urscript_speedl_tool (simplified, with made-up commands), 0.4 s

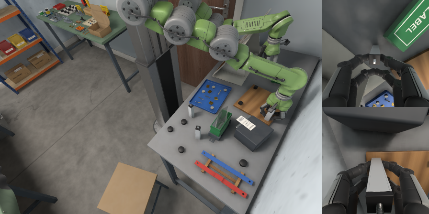R 418 782 481, -1 100 1, -67 -2 74, 14, tips 19 -13 143, 18 18 145, -18 4 141, -18 -4 141. L 482 727 791, 0 100 0, 11 0 -99, 14, tips 18 14 144, 18 -17 145, -18 -4 140, -18 4 140. Base. Camera 817, -14 78 61, 98 18 0

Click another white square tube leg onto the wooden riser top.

right: speedl(in_tool([-0.001, -0.001, -0.003, 0.00, 0.00, 0.00]), a=5)
right: rq_move(254)
right: set_thumb([0.000, 0.000, 0.000])
right: set_index([0.000, 0.000, 0.000])
right: set_middle([0.000, 0.000, 0.000])
right: set_ring([0.000, 0.000, 0.000])
left: speedl(in_tool([0.002, 0.002, -0.006, 0.01, 0.00, -0.02]), a=5)
left: rq_move(255)
left: set_thumb([0.000, 0.000, 0.000])
left: set_index([0.000, 0.000, 0.000])
left: set_middle([0.000, 0.000, 0.000])
left: set_ring([0.000, 0.000, 0.000])
set_base([0.000, 0.000, 0.000])
